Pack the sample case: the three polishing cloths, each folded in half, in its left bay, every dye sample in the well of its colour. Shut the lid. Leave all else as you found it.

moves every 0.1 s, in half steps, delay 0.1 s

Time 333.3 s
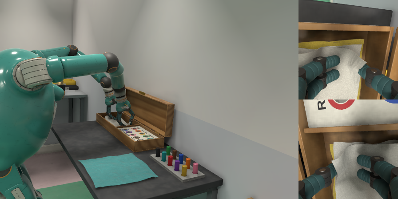C511 R472616639525596514416529454025t500479645i512520647m488520647e451522566 L451616681530594516582466546024t500521646i512480646m488480647e374518687

R503474500 L500474500
R501470499 L500472500
R500470497501500499500 L497472500500500503500
R499470499 L496472498
R497468497 L496470495498502501500
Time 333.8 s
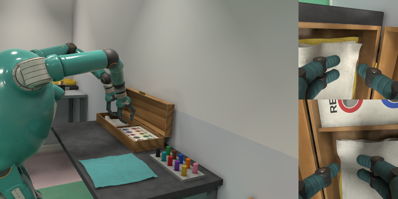C511 R472609639528595516417532454025t500479645i512520647m488520647e451516564 L450609680529594516582467546024t500521646i512480646m488480647e371515687

R496468496 L493472495
R496472496e495474494 L492474497500500503500
R495478494 L493478495
R496484495 L496484495498500501500
R497492497 L496494498
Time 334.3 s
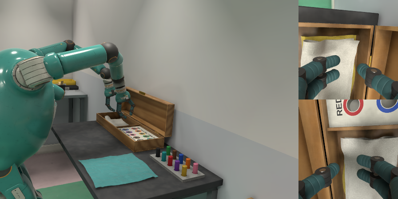C511 R471602637528595516417532454025t500479645i512520647m488520647e450511563 L449601679528595516583468545024t500521646i512480646m488480647e369511687

hold
L500498500
hold
hold
R498496491t500492500i500508500m500508500 L498496491t500508500i500491500m500492500
R497490481500502500500t500483500i500517500m500517500 L495490483501500499500t500517500i500483500m500483500
